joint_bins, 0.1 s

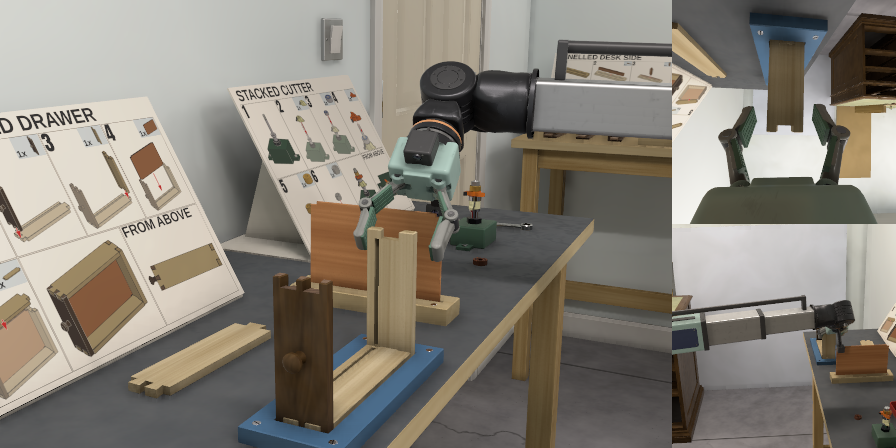R joints -10 92 157 144 52 -86 91, 786 315 129, -5 79 -62, -99 -11 -6, 72. Torso joints 616. Camera 449 1099 354, 45 -86 -23, -88 -47 0

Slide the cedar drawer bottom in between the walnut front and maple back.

129 130 131 131 123 121 118 192 128
